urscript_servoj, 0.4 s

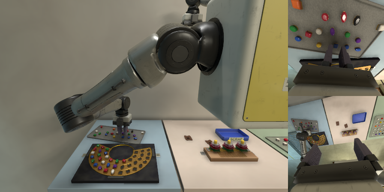R joints 124 4 -99 67 124 -97 63, 525 46 569, 0 0 -100, 0 -100 0, 94. L joints 17 56 -33 99 56 -83 12, 432 419 45, 0 -1 -100, -22 -97 1, 21. Torso joints 420. Camera -340 317 456, 97 -2 -25, -2 -100 1
servoj([2.1626, 0.0628, -1.7322, 1.1658, 2.1589, -1.6996, 1.0930]) # right
rq_move(0) # right
servoj([0.2947, 0.9796, -0.5824, 1.7219, 0.9830, -1.4540, 0.2177]) # left
rq_move(198) # left
set_torso([0.420])

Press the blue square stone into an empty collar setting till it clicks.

servoj([2.1621, 0.0632, -1.7321, 1.1666, 2.1590, -1.6990, 1.0934]) # right
servoj([0.2919, 0.9681, -0.5926, 1.7040, 0.9625, -1.4409, 0.2136]) # left
